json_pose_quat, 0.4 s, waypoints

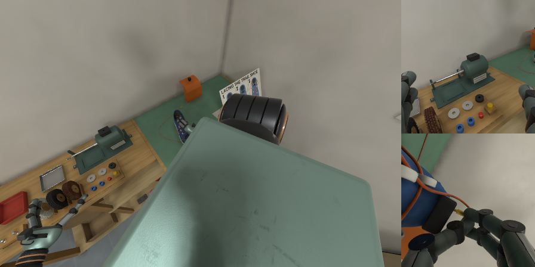R 470 -503 949, 93 -36 6, 17 57 80, 0, tips 0 -1 142, 12 3 145, -12 -1 144. L 588 134 1075, 62 -76 -19, -78 -59 -20, 126, tips 0 75 145, 12 -74 147, -12 -74 147. Base. Head -62 57. Camera 83 -61 1649, 25 -48 -84, -89 -46 0
{"right": {"position": [0.470, -0.503, 0.949], "rotation": [0.699, 0.416, 0.544, 0.204], "gripper": 0.000, "thumb": [0.000, -0.001, 0.142], "index": [0.012, 0.003, 0.145], "middle": [-0.012, -0.001, 0.144]}, "left": {"position": [0.588, 0.134, 1.075], "rotation": [0.212, 0.658, -0.403, 0.599], "gripper": 0.126, "thumb": [0.000, 0.075, 0.145], "index": [0.012, -0.074, 0.147], "middle": [-0.012, -0.074, 0.147]}, "base": [0.000, 0.000, 0.000], "head": [-1.089, 0.998]}

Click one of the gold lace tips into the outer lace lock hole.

{"right": {"position": [0.468, -0.504, 0.939], "rotation": [0.696, 0.419, 0.546, 0.203], "thumb": [0.000, 0.022, 0.126], "index": [0.012, -0.018, 0.133], "middle": [-0.012, -0.019, 0.133]}, "left": {"position": [0.588, 0.133, 1.074]}, "head": [-1.087, 0.999]}
